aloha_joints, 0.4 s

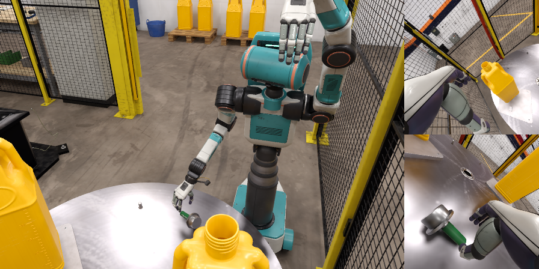R joints -35 6 19 116 1 -38 28, 229 -370 92, 0 0 -100, 84 -54 0, 58, tips 15 11 122, 21 84 123, 4 84 123, -12 84 119, -28 86 105. L joints 162 2 -90 35 103 -110 35, 495 20 1014, 0 0 -100, -100 0 0, 93, tips 15 10 122, 21 -103 119, 4 -105 123, -13 -106 119, -28 -101 98. Torso joints 217. Camera 1258 18 1249, -81 -23 -55, -27 96 -1
[2.829, 0.042, -1.570, 0.613, 1.800, -1.914, 0.612, 1.00, 0.015, 0.010, 0.122, 0.021, -0.103, 0.119, 0.004, -0.105, 0.123, -0.013, -0.106, 0.119, -0.028, -0.101, 0.098, -0.614, 0.096, 0.333, 2.026, 0.018, -0.666, 0.487, 0.62, 0.015, 0.011, 0.122, 0.021, 0.084, 0.123, 0.004, 0.084, 0.123, -0.012, 0.084, 0.119, -0.028, 0.086, 0.105, 0.217]

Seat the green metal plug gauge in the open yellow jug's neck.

[2.833, 0.034, -1.569, 0.600, 1.800, -1.916, 0.606, 1.00, 0.015, 0.010, 0.122, 0.021, -0.103, 0.119, 0.004, -0.105, 0.123, -0.013, -0.106, 0.119, -0.028, -0.101, 0.098, -0.574, 0.135, 0.270, 1.885, -0.088, -0.581, 0.628, 0.62, 0.015, 0.011, 0.122, 0.021, 0.084, 0.123, 0.004, 0.084, 0.123, -0.012, 0.084, 0.119, -0.027, 0.085, 0.105, 0.215]
